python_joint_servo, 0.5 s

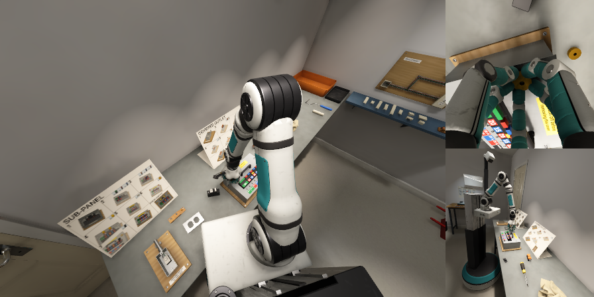R joints -4 27 135 -1 18 43, 415 22 118, 0 -1 -100, 78 -62 0, 19, tips 0 -16 145, 17 -7 146, 11 16 146, -11 13 147, -14 -5 146. Torso joints 830. Base. Camera 17 169 921, 62 -15 -77, -23 -97 0
arm.servo_j([-0.062, 0.470, 2.364, -0.018, 0.306, 0.753])
arm.gripper.move(0.019)
arm.move_thumb(0.000, -0.016, 0.145)
arm.move_index(0.017, -0.007, 0.146)
arm.move_middle(0.011, 0.016, 0.146)
arm.move_ring(-0.011, 0.013, 0.147)
arm.move_little(-0.014, -0.005, 0.146)
torso.move(0.830)
base.move(0.000, 0.000, 0.000)

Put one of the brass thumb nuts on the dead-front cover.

arm.servo_j([-0.069, 0.471, 2.361, 0.000, 0.306, 1.777])
arm.gripper.move(0.004)
arm.move_thumb(-0.002, 0.001, 0.136)
arm.move_index(-0.013, 0.009, 0.121)
arm.move_middle(-0.006, -0.012, 0.122)
arm.move_ring(0.010, -0.007, 0.128)
arm.move_little(0.007, 0.002, 0.133)
